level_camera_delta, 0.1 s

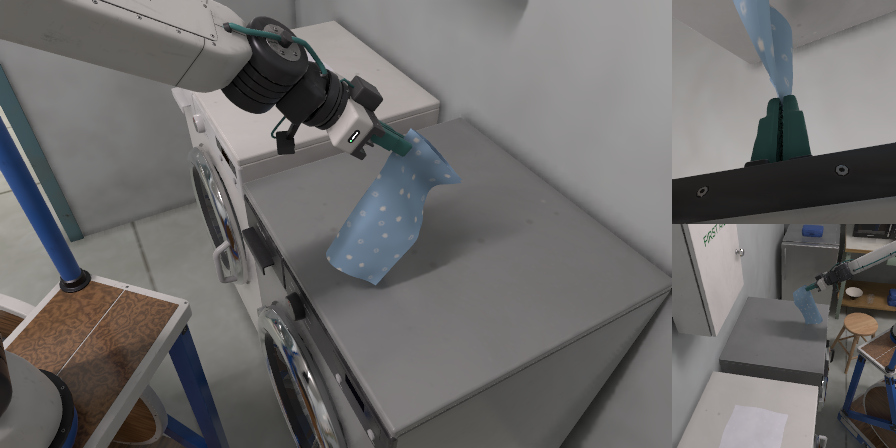R 86 396 577, 76 61 22, -26 -2 96, 2. Camera 667, 0 69 73, 100 0 0

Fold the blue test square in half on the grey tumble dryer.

R496519532491498495498
